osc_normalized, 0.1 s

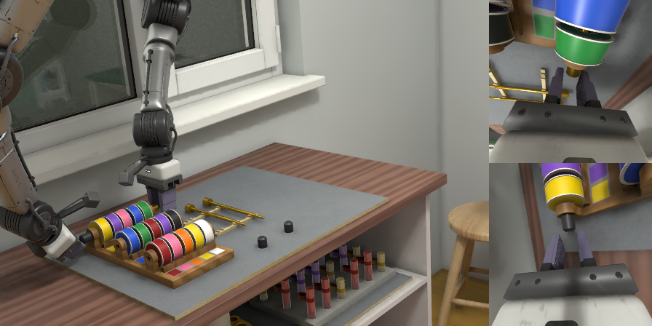R -249 -78 53, 0 75 -66, 74 -45 -50, 25. L -124 124 55, 0 0 -100, -86 52 0, 25. Camera 453 -1286 628, -25 92 -31, 97 23 -10

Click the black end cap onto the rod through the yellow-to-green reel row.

[-0.008, -0.013, -0.002, 0.000, 0.000, 0.000, 0.47, 0.001, 0.005, -0.003, 0.000, 0.000, 0.000, 0.47]
